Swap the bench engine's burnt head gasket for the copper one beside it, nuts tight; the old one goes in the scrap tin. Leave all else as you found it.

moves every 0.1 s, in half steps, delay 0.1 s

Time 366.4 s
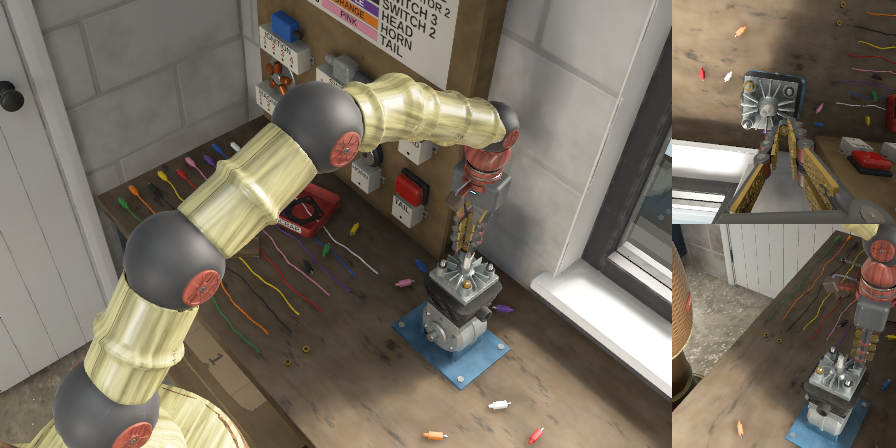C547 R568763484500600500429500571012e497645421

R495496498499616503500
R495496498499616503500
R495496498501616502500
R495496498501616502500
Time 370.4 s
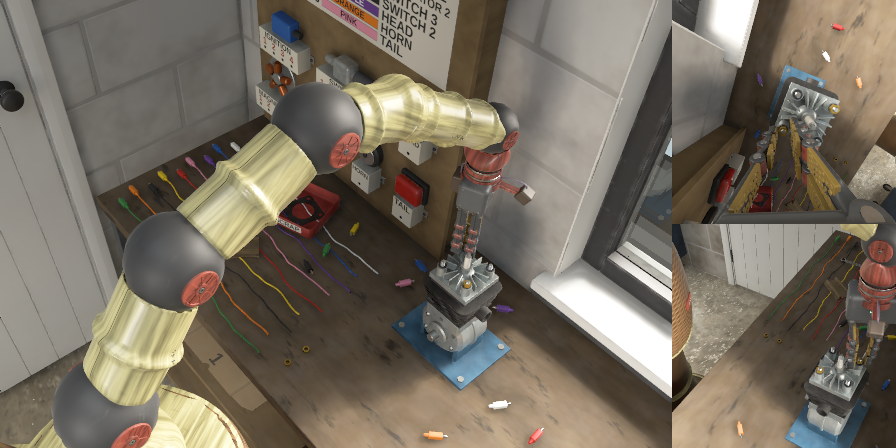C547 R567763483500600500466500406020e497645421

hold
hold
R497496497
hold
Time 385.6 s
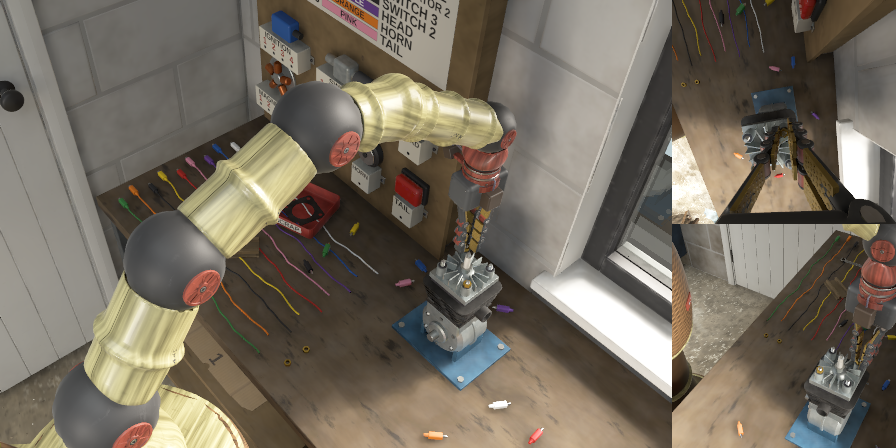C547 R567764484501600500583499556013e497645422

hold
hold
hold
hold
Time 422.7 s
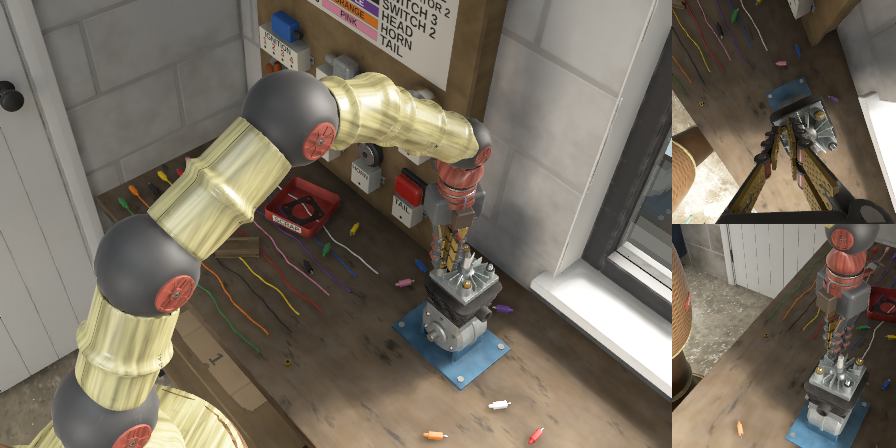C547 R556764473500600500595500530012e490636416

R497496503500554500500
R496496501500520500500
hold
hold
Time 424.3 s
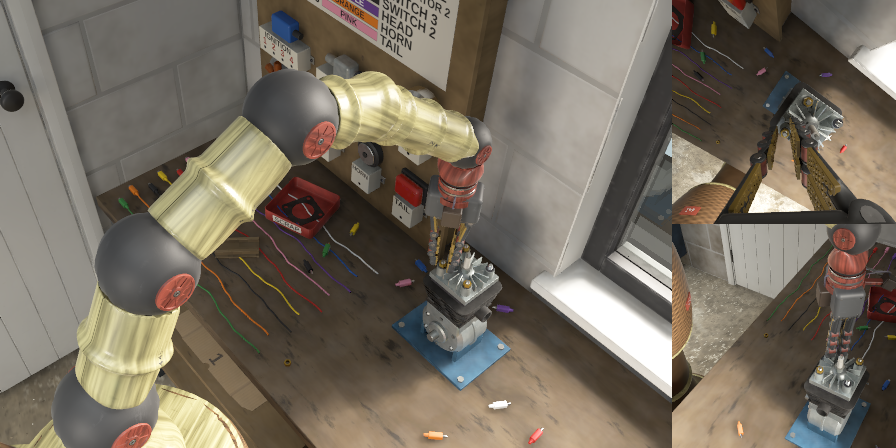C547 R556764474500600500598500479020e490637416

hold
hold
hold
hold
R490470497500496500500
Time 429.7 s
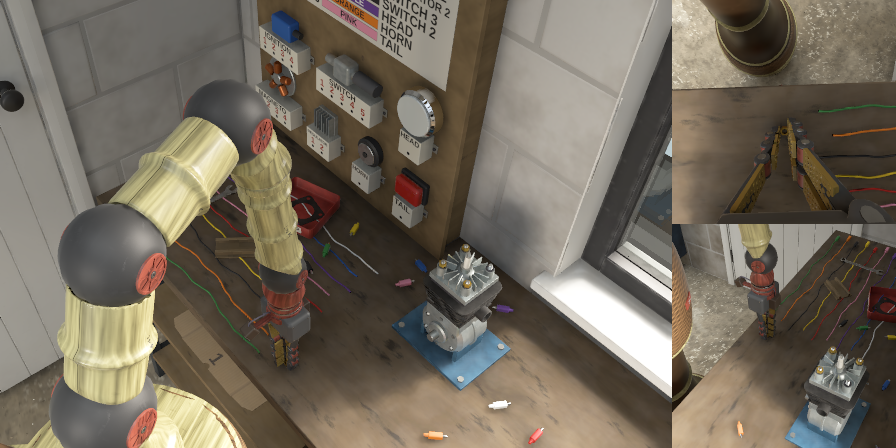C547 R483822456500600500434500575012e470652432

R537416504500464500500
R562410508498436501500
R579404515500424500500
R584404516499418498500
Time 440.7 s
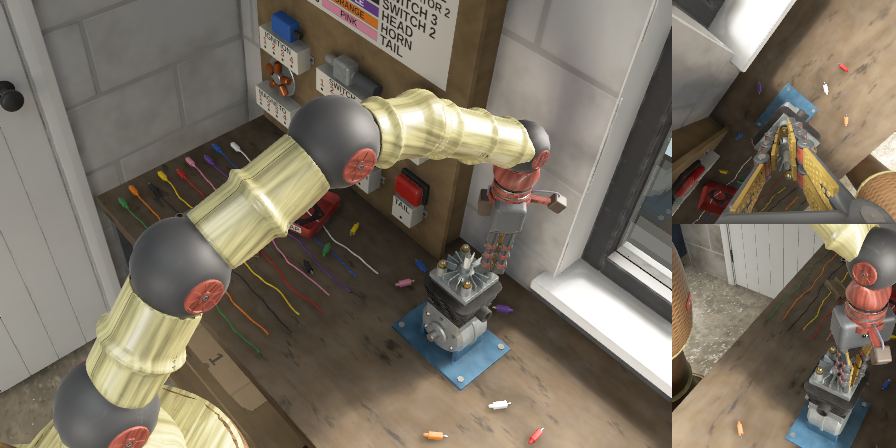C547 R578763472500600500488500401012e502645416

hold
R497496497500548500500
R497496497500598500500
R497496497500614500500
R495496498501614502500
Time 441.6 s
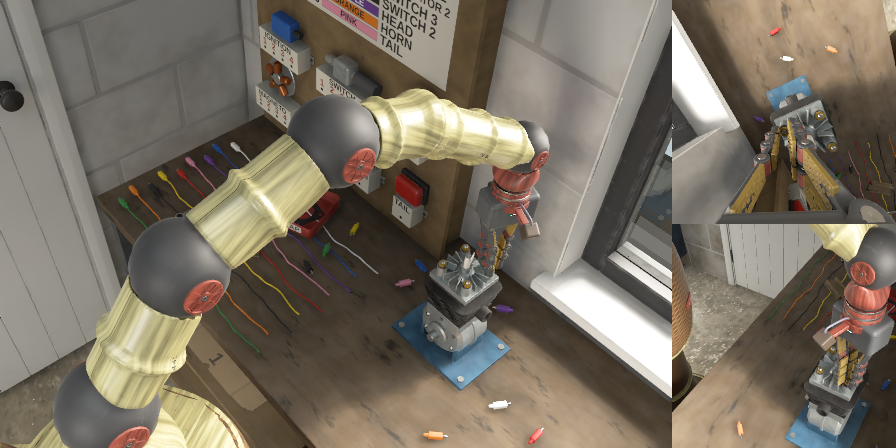C547 R578763472501600500402501478012e502645416

R496496499501616502500
R496496499501616502500
R496496499501616502500
R496496501503616501500
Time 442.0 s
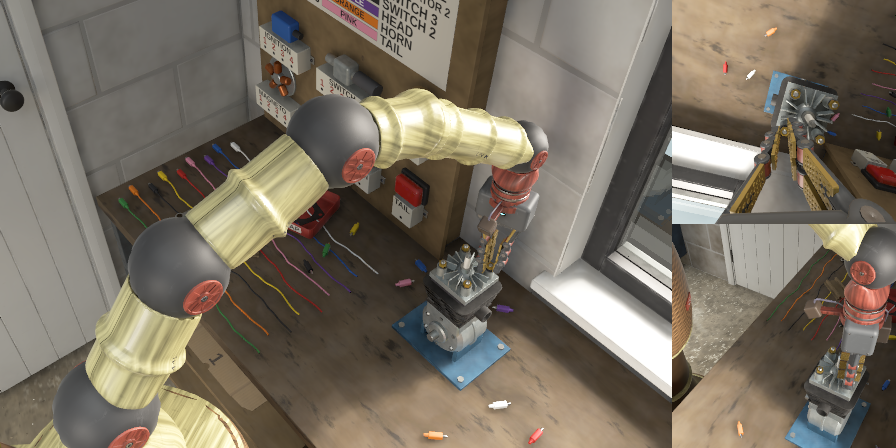C547 R578763471501600500420501561012e502645416

R496496501503614501500
R498496501503614501500
R498496501503616501500
R498496501503616501500
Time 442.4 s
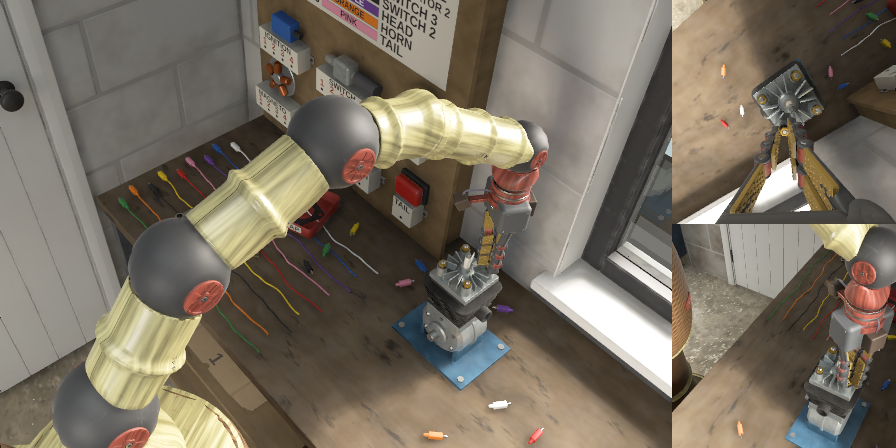C547 R578763471500600500506500600012e502645416

R498496501503616501500
R498496501503616501500
R498496501502616499500
R500496500500614500500
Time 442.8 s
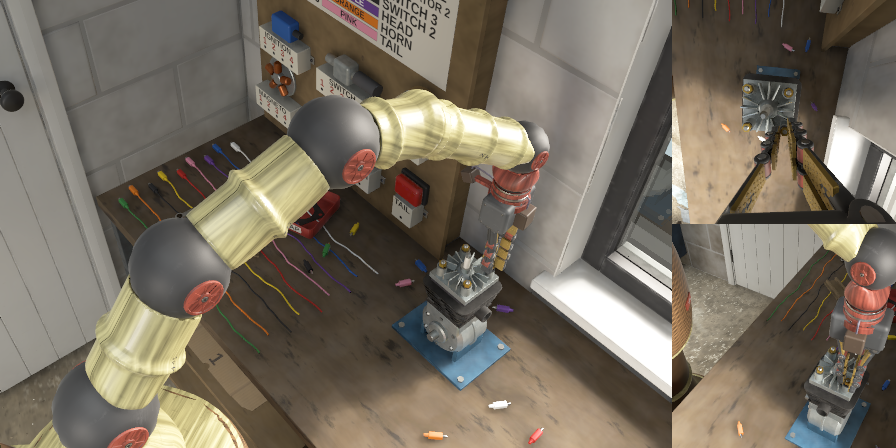C547 R577763472500600500574500568012e502645416

R500496500500614500500
R499494498500616500500
R499494498502616499500
R499494498502608499510
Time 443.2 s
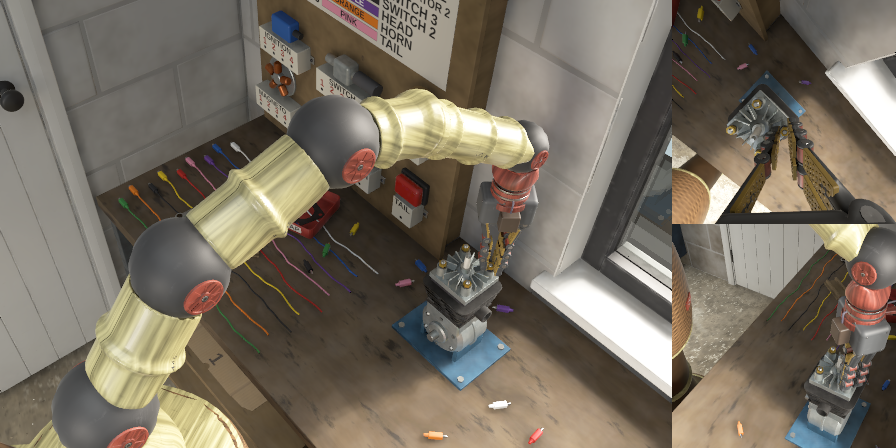C547 R577763472500600500599500487012e502645416

R499494498500570500508
R499494498500526500500
hold
R497496497500488500500
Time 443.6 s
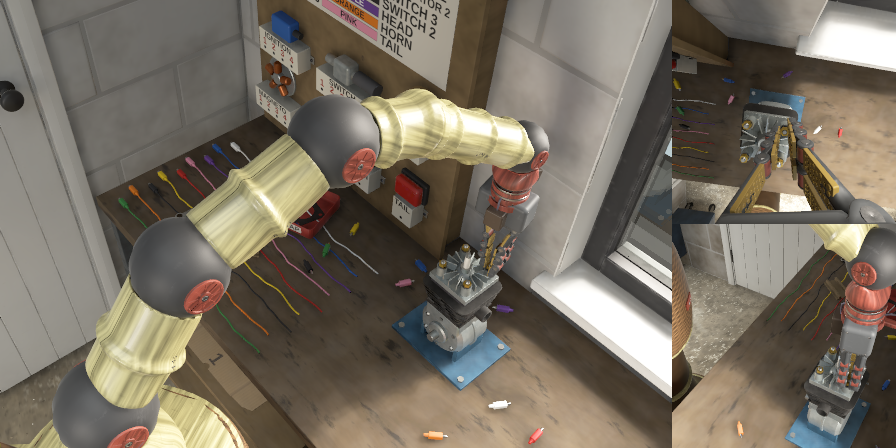C547 R578763472500600500579500439014e502645416

R495498498500448500500
R496496499499408498500
R497496499501388497500
R497496497501384497500
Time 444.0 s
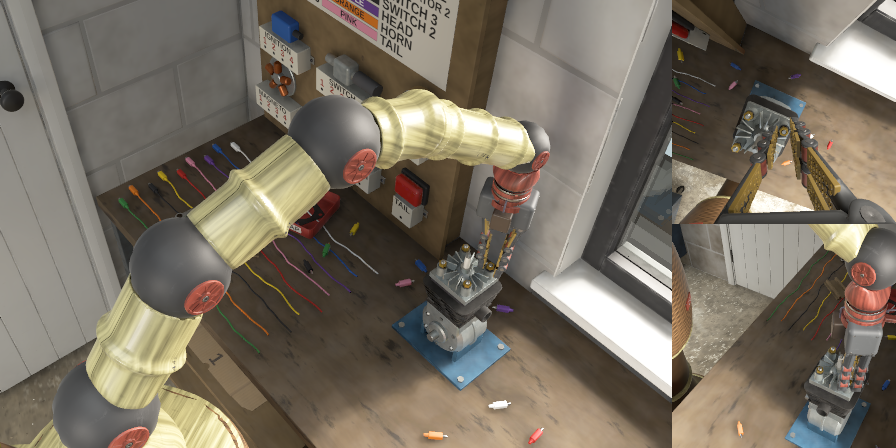C547 R578763472500600500596500471020e502645416

R497496497499384498500
R497496499499384498500
R497496499500386500500
R497496497500386500500
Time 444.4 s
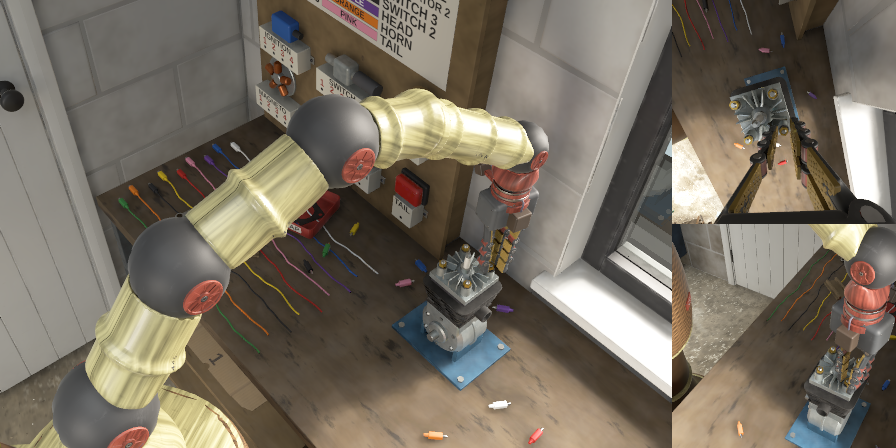C547 R578763472501600500583499555020e502645416

R497496499499384498500
R497496499499384498500
R497496499499384498500
R497496497499386498500
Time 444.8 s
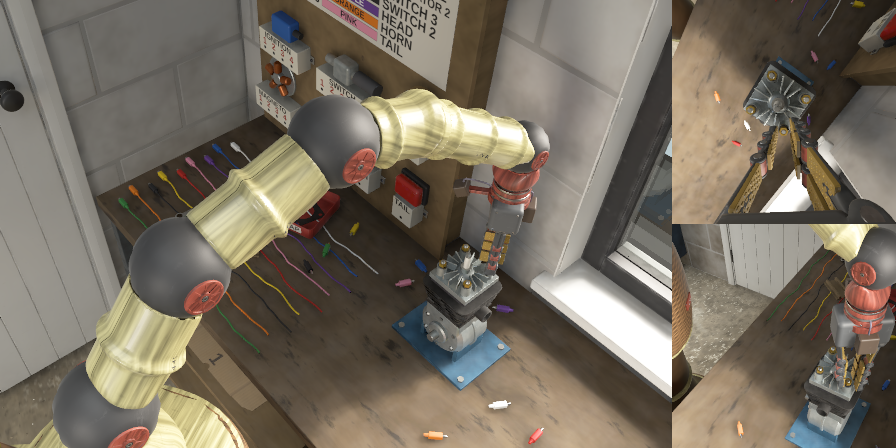C547 R578763472500600500511500599020e502645416

R497496497499386498500
R497496499500384500500
R497496499500384500500
R497496499501384497500
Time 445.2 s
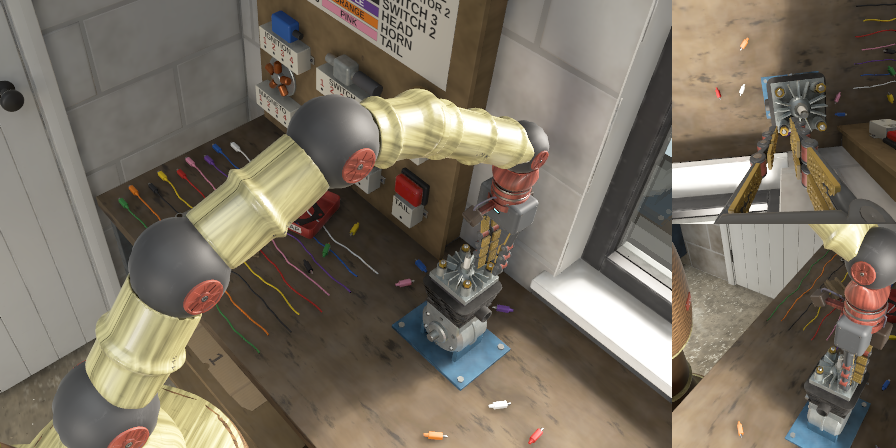C547 R578763472500600500431500573020e502645416

R497496499501386497500
R495496498499386498500
R497496497499384498500
R497496499499384498500
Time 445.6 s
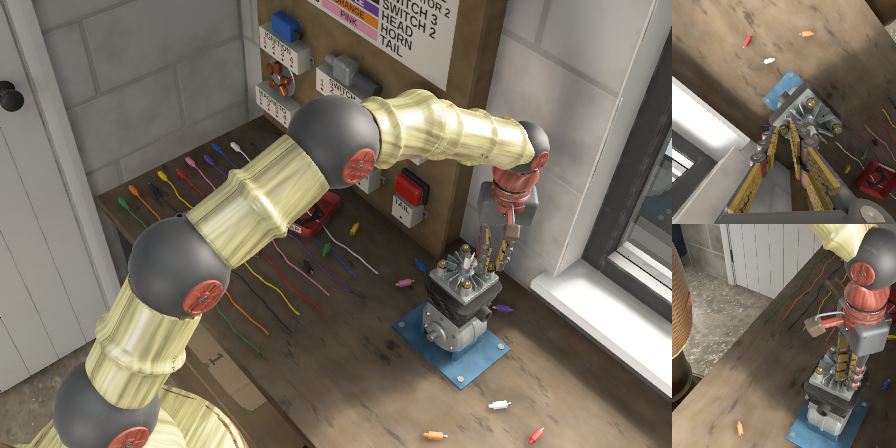C547 R578763472500600500400500494020e502645416

R497496499499384498500
R497496499499384498487
R497496499500386500500
R497496499500394500500
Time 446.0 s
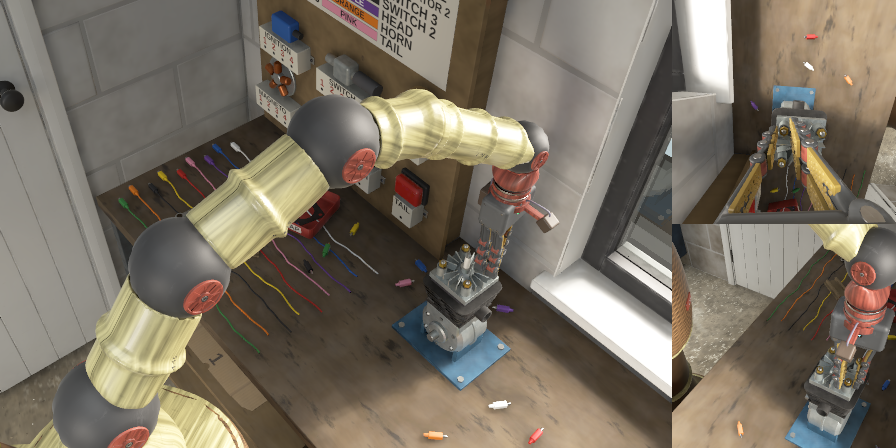C547 R578763472500600500450500414020e502645416

R497496499501434497500
R497494499501476497500
R495494498500496500500
hold
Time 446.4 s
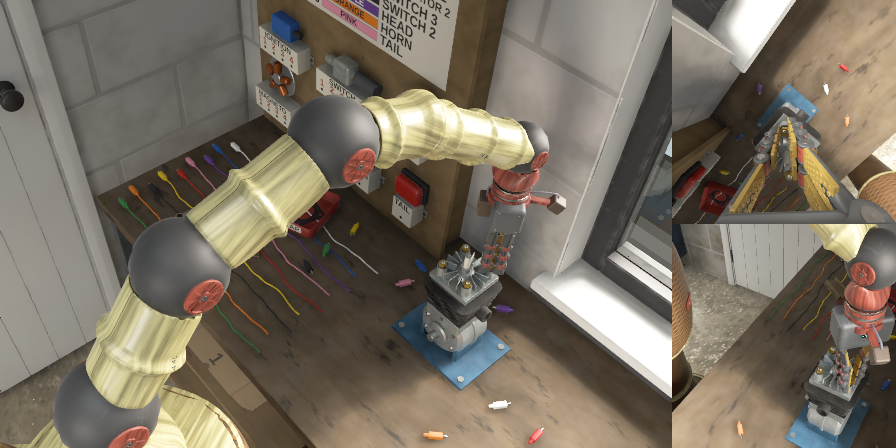C547 R578763472501600501488501401013e502645416

hold
hold
R497494497500548500500
R497494497501596502500
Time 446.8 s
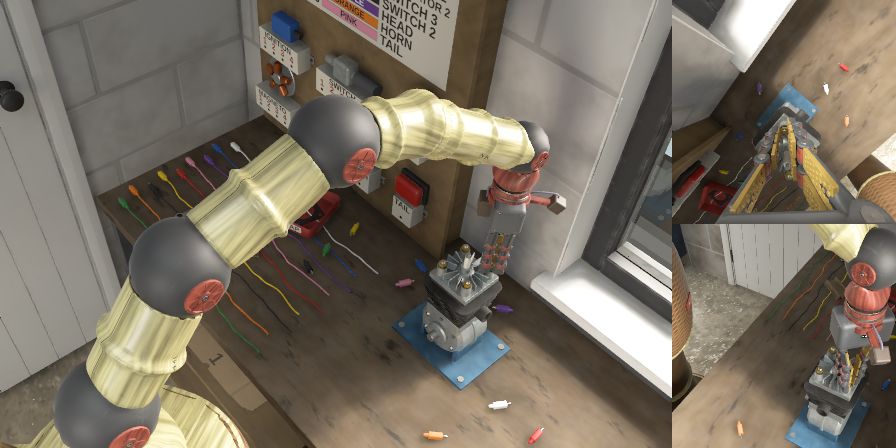C547 R578763472500600500488501401012e502645416

R497494497501614502500
R495494498501616502500
R495494498499616503500
R495494498499616503500
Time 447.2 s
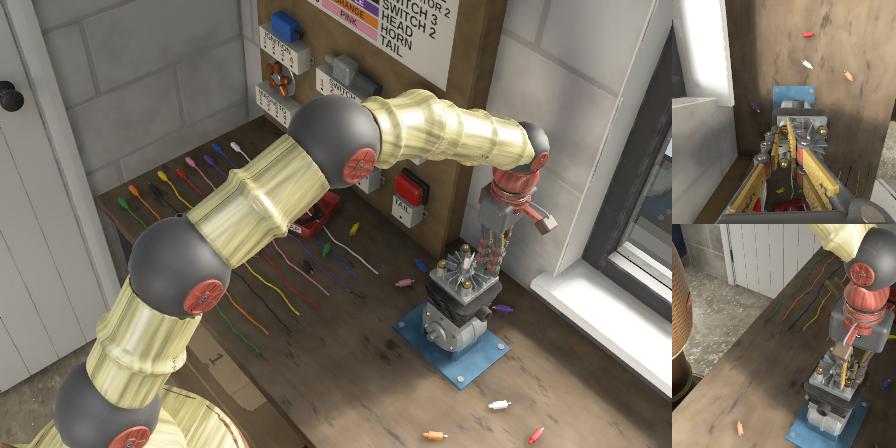C547 R578763472501600501421501439012e502645416

R496494499501614502500
R496494499501614502500
R496494499501616502500
R496494499501616502500
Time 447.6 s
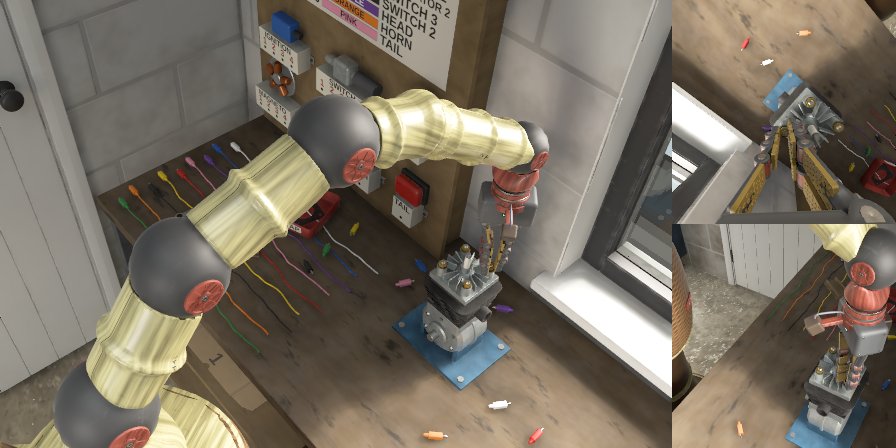C547 R578763472501600500402501521012e502645416

R496494499503616501500
R496494499503616501500
R496494501501616502500
R498494501501614502500
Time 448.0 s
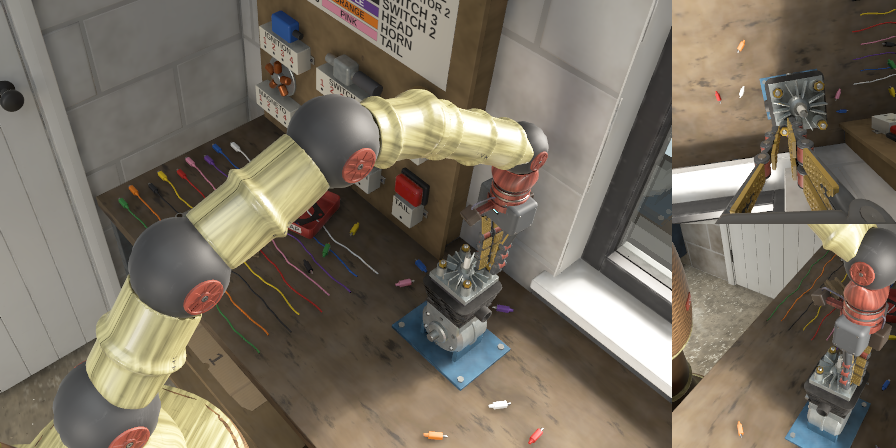C547 R578763471501600500454500589012e502645416

R498494501503614501500
R498494501503616501500
R498494501502616499500
R498494501502616499500
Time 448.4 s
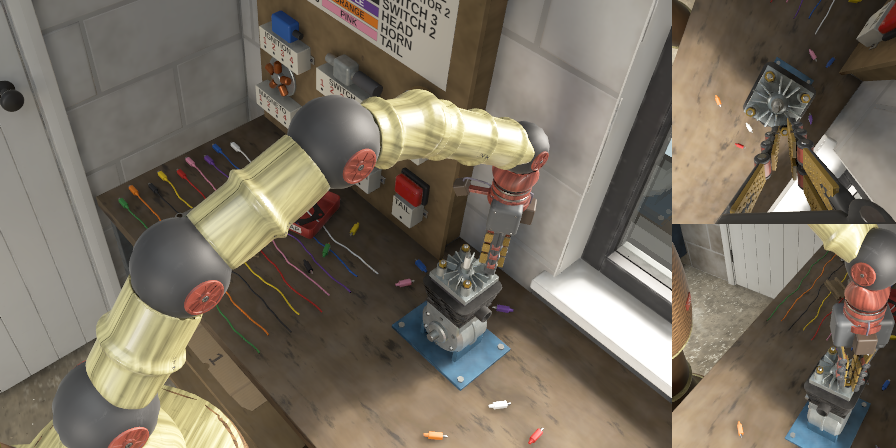C547 R577763472500600500538500592012e502645416

R498494501502616499500
R500494500500614500500
R500494500501614502500
R499494498502616499500
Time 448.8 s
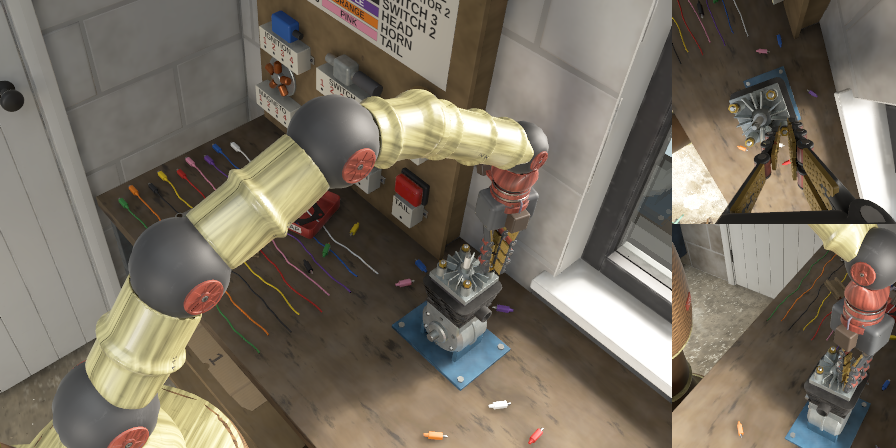C547 R577764472500600500598500520012e502646416

R499494498502616499500
R499494498500608500510
R499494498500570500508
R499494498500526500500
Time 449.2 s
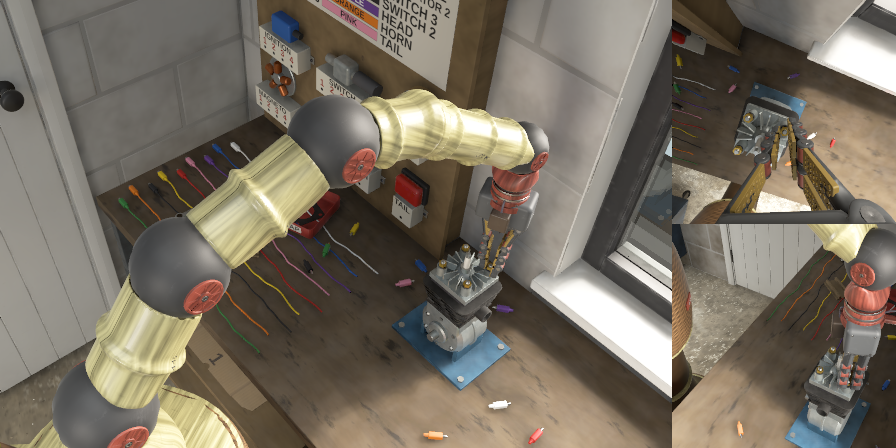C547 R577764472500600500582500443012e502645416

hold
R497496497500488500500
R495498498499448498500
R495496498499408498500
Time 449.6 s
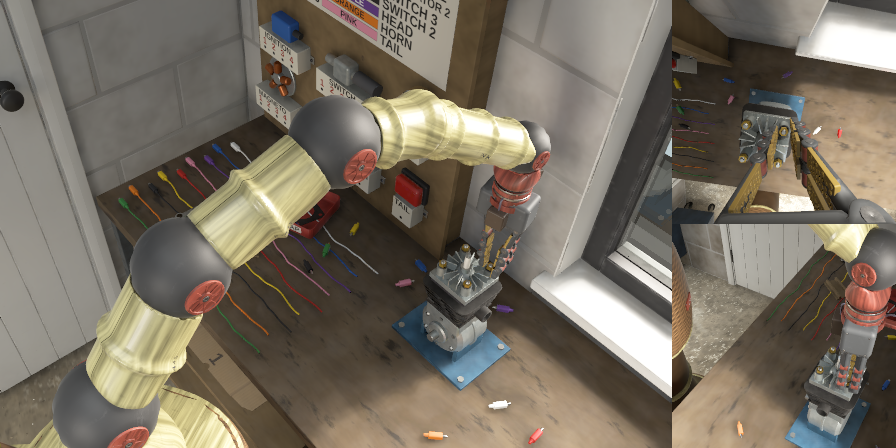C547 R578763472500600500581500441020e502645416

R496496499499388498500
R497496499502384499500
R497498499502384499500
R497496497499384498500
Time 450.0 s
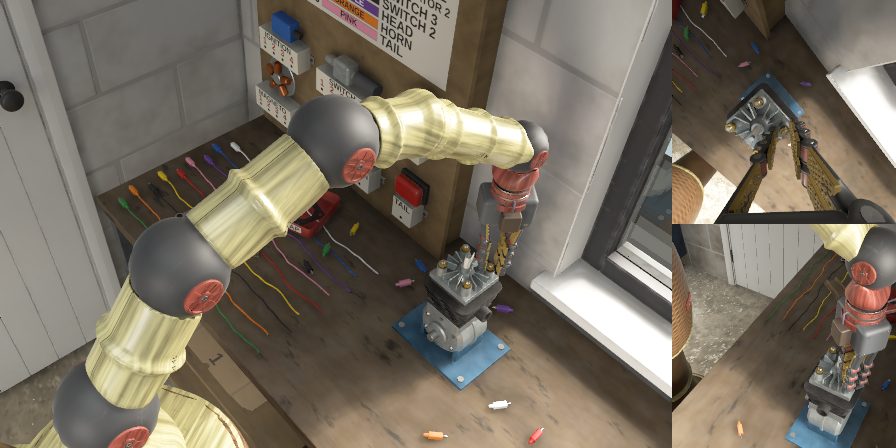C547 R578763472500600500599500515020e502645416

R497496497499386498500
R497496499499386498500
R497496499499384498500
R497496499499384498500
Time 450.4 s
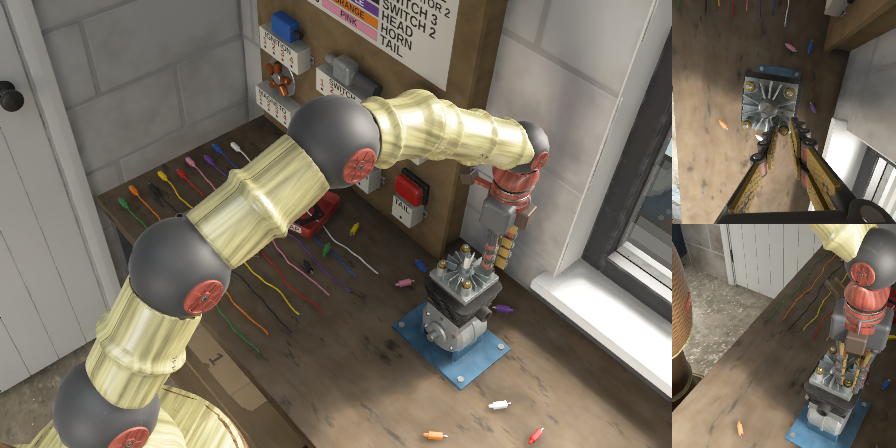C547 R578763472501600500553499585020e502645416

R497496497500384500500
R497496497500384500500
R497496499499386498500
R497496499499386498500
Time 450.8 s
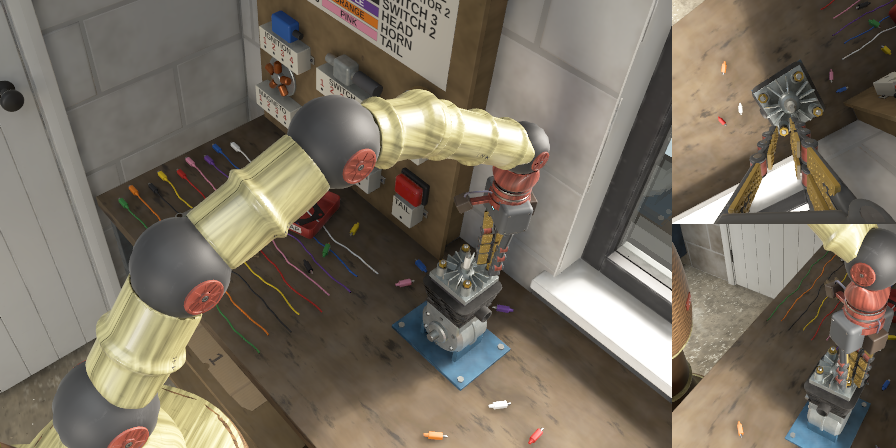C547 R578763472500600500468500595020e502645416

R497496499499384498500
R497496499501384497500
R497496499502386499500
R497496497500386500500
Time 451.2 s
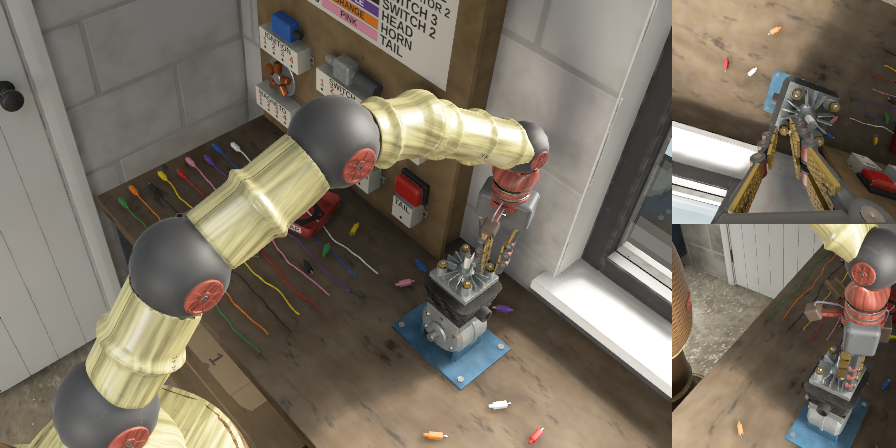C547 R578763472501600500407500537020e502645416

R497496497499384498500
R497496499499384498500
R496494499499384498500
R497496499501384497487
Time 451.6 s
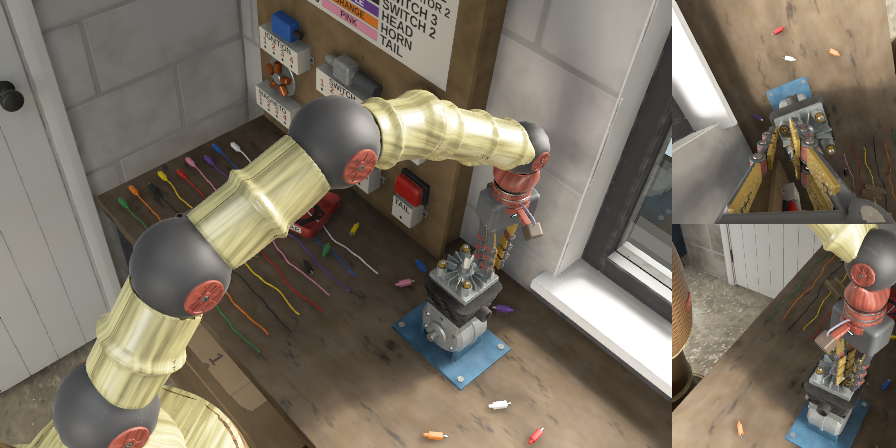C547 R578763472500600500412500452020e502645416

R497496499501386497500
R497496497499394498500
R497496499499432498500
R497496499
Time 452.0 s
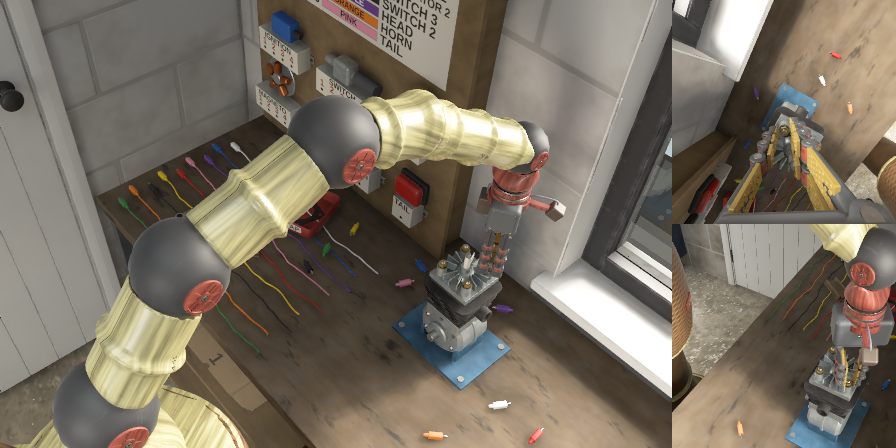C547 R578763472500600500477500403019e502645416

hold
hold
hold
hold
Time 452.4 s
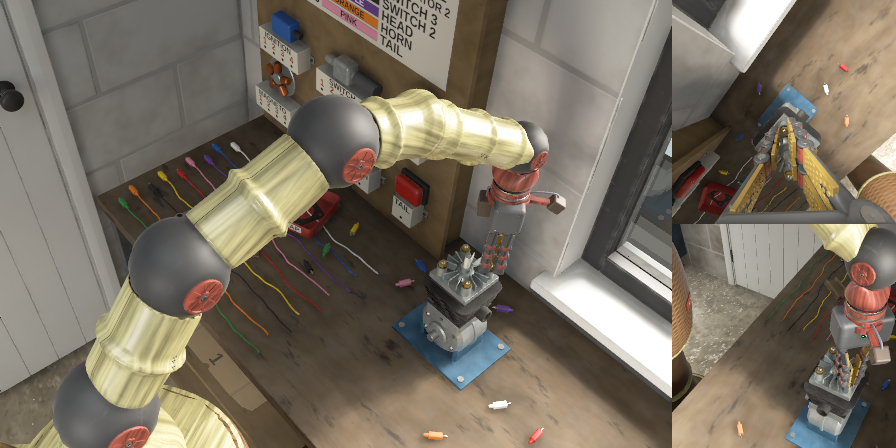C547 R578763472501600500488500401012e502645416

R497496497501548502500
R497496497501596502500
R497496497501614502500
R495496498499614503500
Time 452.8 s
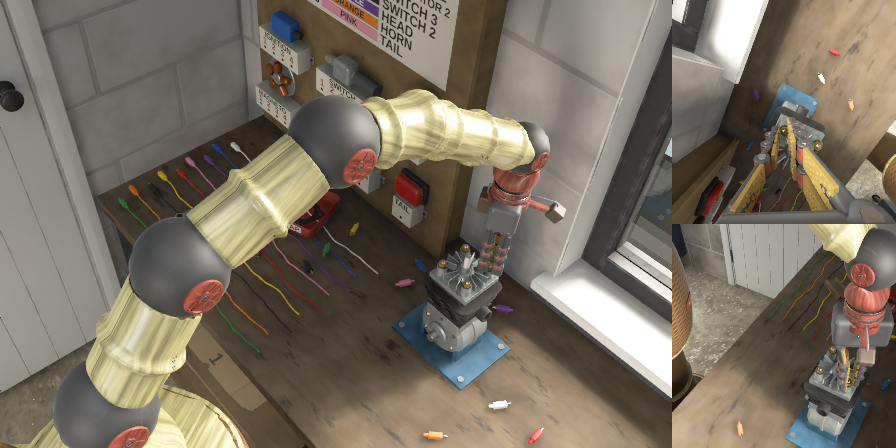C547 R578763472500600501454501411012e502645416

R495496498499616503500
R495496498499616503500
R496496499501616502500
R496496499501614502500
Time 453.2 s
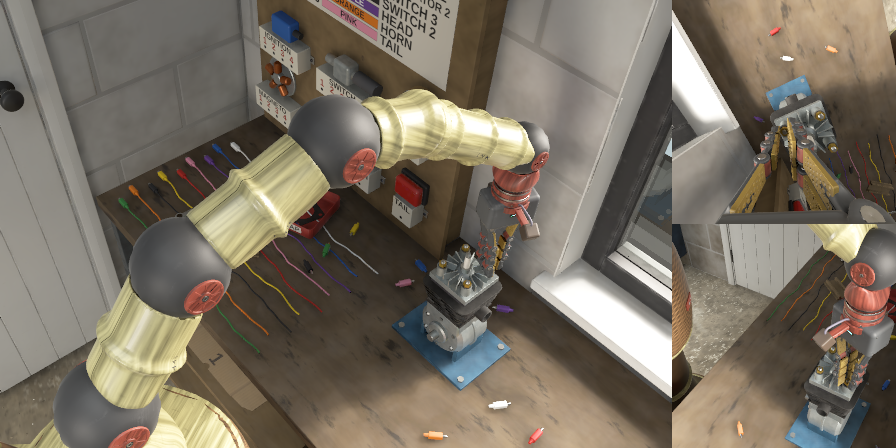C547 R578763472501600500402501478012e502645416

R496496499501614502500
R496496499501616502500
R496496499501616502500
R496496501503616501500
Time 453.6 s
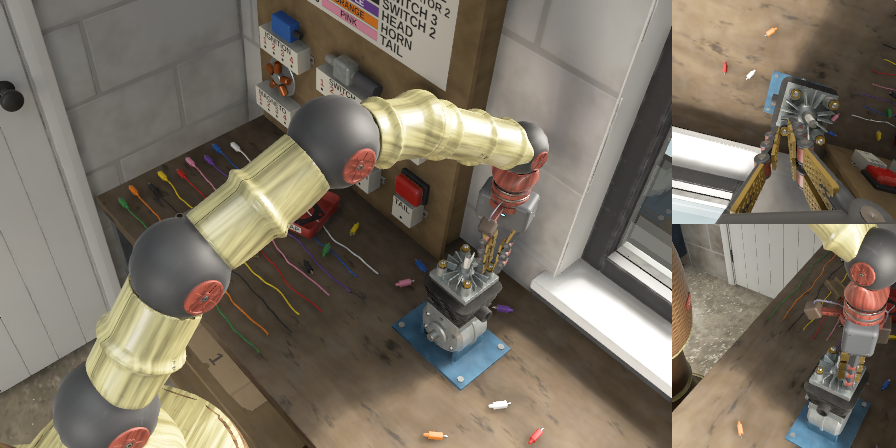C547 R578763471501600500420501561012e502645416

R496496501503616501500
R498496501503614501500
R498496501503614501500
R498496501503616501500
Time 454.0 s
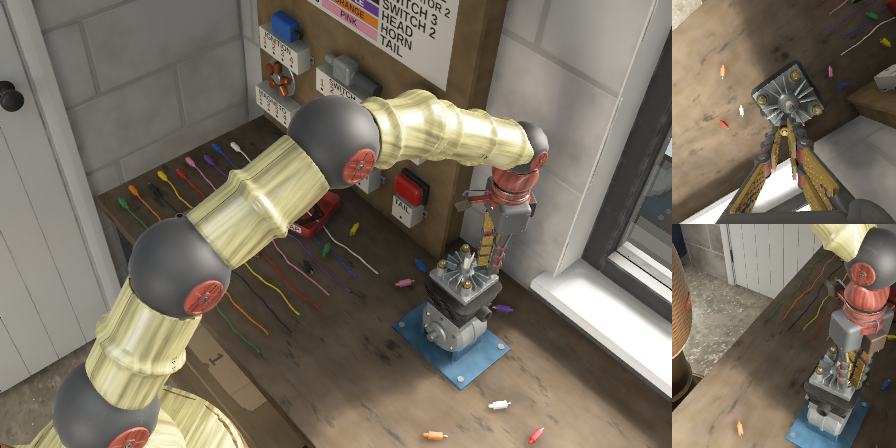C547 R578764471500600500495500600012e502645416

R498496501503616501500
R498496501501616502500
R498496501500616500500
R500496500500616500500
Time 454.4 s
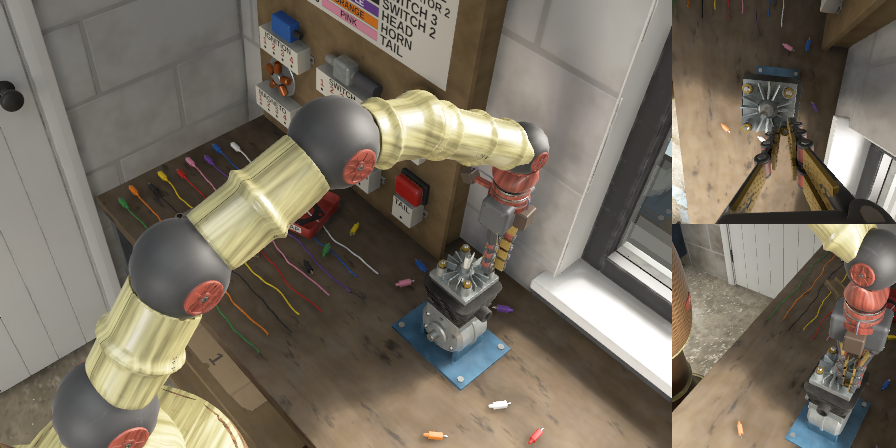C547 R577764472500600500574500568012e502646416

R500496500502614499500
R499496498502614499500
R499496498500616500500
R499496498500608500510
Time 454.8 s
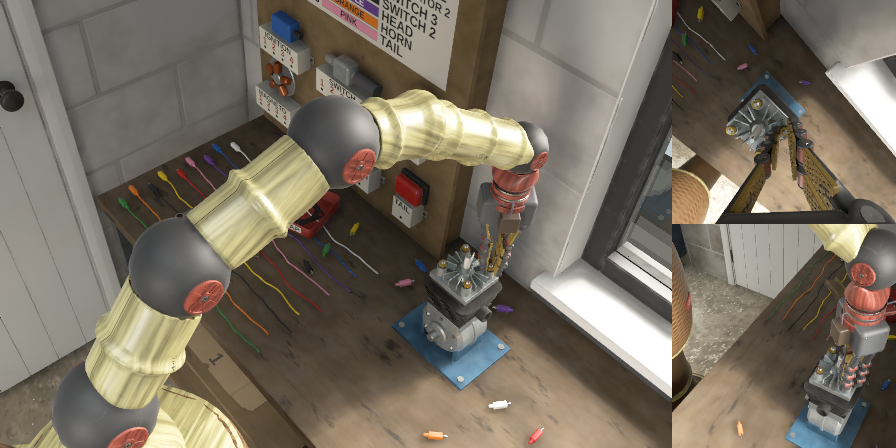C547 R577764472500600500599500488012e502645416

R499496498500570500508
R499496498500528500500
R499496496500504500500
R497496499502488499500
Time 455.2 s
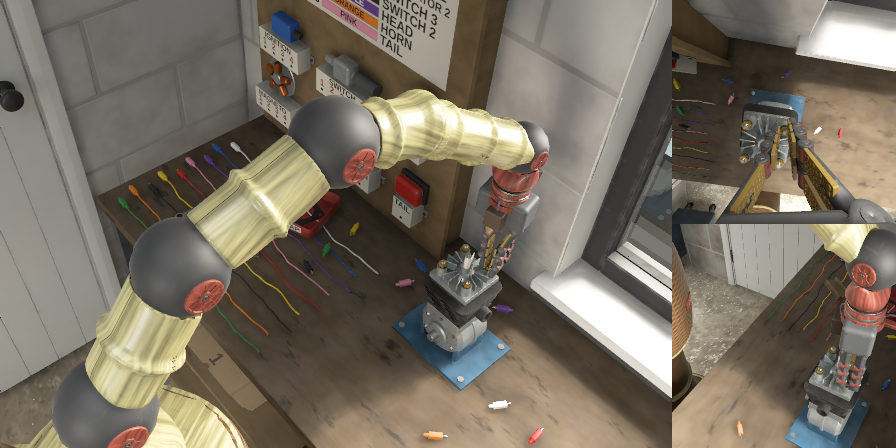C547 R578764472500600500579500438016e503646416

R496494501501448497500
R497494503499408498500
R494496502499390498500
R496498499499386498500
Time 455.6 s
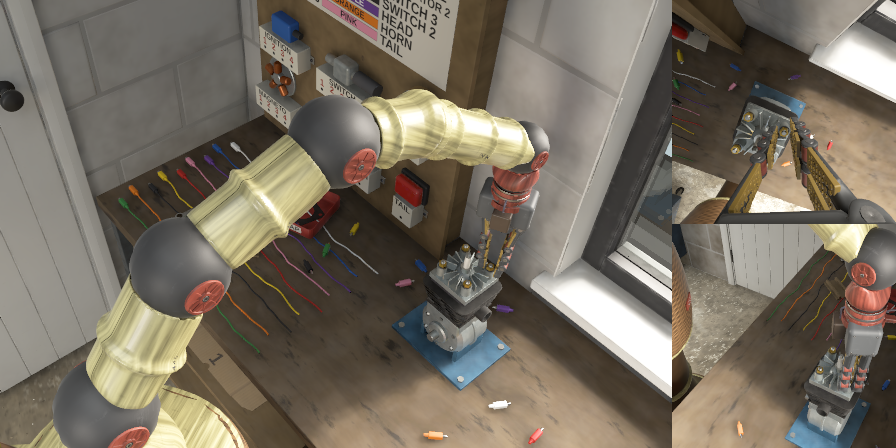C547 R578763472500600500598500481020e502646416

R495496498499386498500
R495496498500388500500
R495496498500388500500
R494496496499386498500
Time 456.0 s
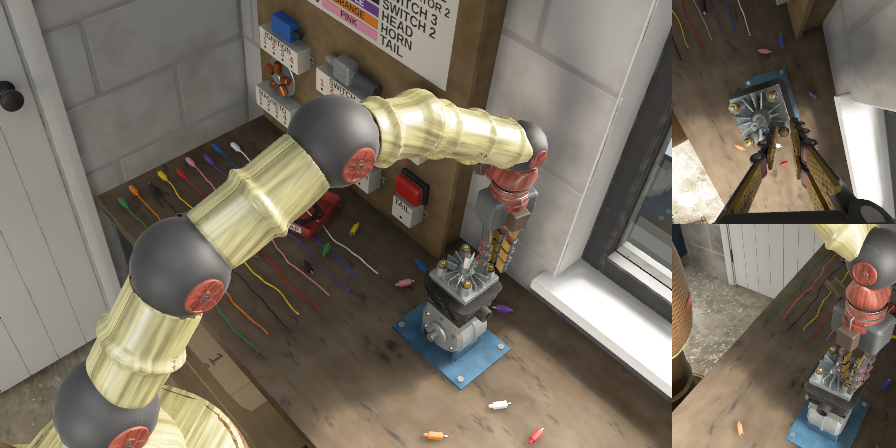C547 R577764472500600500585500553020e502645416

R494496496501386497500
R496496495500386500500
R498496494500386500500
R499496496499388498500
